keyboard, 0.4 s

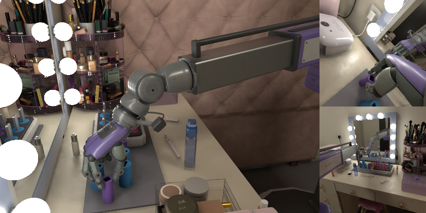R -119 380 465, 0 100 0, -87 0 -48, 21, tips 15 27 122, 24 64 123, 6 64 123, -8 32 78, -18 33 70. Camera 447, 0 40 92, 100 0 0

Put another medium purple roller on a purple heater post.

> r4 x16 thumb 1 9 -3 index -1 -4 -1 middle 0 -4 -2 ring 0 -1 -6 little 2 -1 -7
